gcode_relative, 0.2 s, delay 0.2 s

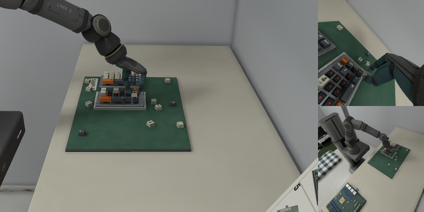R 513 163 66, -2 0 -100, 100 -5 -1, 4, tips 13 27 104, 14 50 105, 6 36 55. Base. Camera 520 -911 607, 5 87 -48, 100 -4 3

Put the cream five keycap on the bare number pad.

G91 G1 X-11.8 Y11.2 Z-1.7 A0.0 B-0.1 C20.0 S0.0
M100 (middle) 0.0 1.0 -0.5
